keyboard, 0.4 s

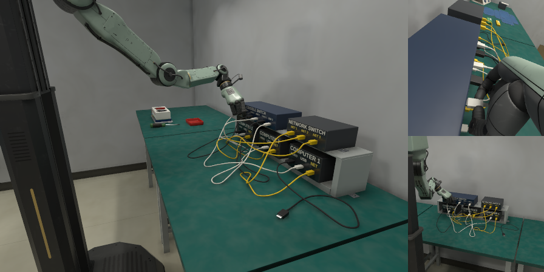R 192 263 1154, 32 94 6, 13 2 -99, 0, tips 18 44 126, 24 71 130, 8 54 75, -13 51 67. Base. Camera 1211, -1 30 95, 100 2 0

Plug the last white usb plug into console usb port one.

> d2 w2 thumb -2 1 0
